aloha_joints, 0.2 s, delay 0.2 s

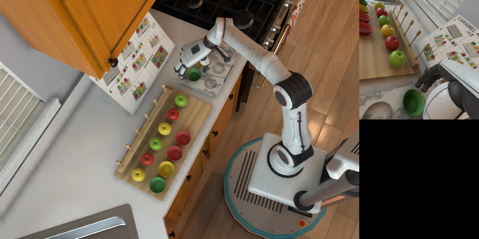R joints 38 16 95 21 75 -111, 584 -226 50, 2 2 -100, 82 57 3, 81, tips 22 13 176, 34 116 178, 8 115 178, -14 58 89, -30 56 79. Torso joints 408. Base. Camera 274 475 1460, 19 -30 -93, -93 -35 -8
[0.657, 0.273, 1.656, 0.365, 1.307, -1.938, 0.60, 0.022, 0.013, 0.176, 0.034, 0.116, 0.178, 0.008, 0.115, 0.178, -0.014, 0.058, 0.089, -0.030, 0.056, 0.079, 0.408, 0.000, 0.000, 0.000]

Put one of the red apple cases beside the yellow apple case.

[0.611, 0.173, 1.643, 0.305, 1.377, -1.845, 0.57, 0.022, 0.017, 0.176, 0.034, 0.116, 0.178, 0.008, 0.116, 0.178, -0.014, 0.058, 0.093, -0.030, 0.056, 0.084, 0.408, 0.000, 0.000, 0.000]
